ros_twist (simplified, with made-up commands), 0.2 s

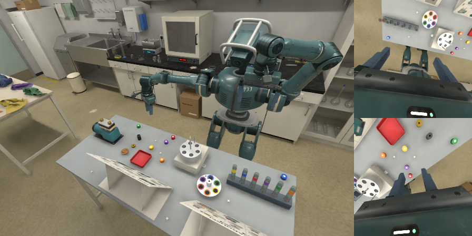R 340 -483 287, 9 -4 -100, -44 -90 0, 42. L 396 129 551, 0 0 -100, 0 -100 0, 110. Base. Camera 1017 163 943, -66 -42 -63, -49 87 -8

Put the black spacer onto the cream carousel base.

right_twist: {linear: {x: 0.031, y: -0.184, z: -0.143}, angular: {x: -0.03, y: -0.04, z: -0.29}}
right_gripper: {position: 0.042}
left_twist: {linear: {x: 0.000, y: 0.000, z: 0.000}, angular: {x: 0.00, y: 0.00, z: 0.00}}
left_gripper: {position: 0.110}
cmd_vel: {linear: {x: 0.000, y: 0.000}, angular: {z: 0.00}}
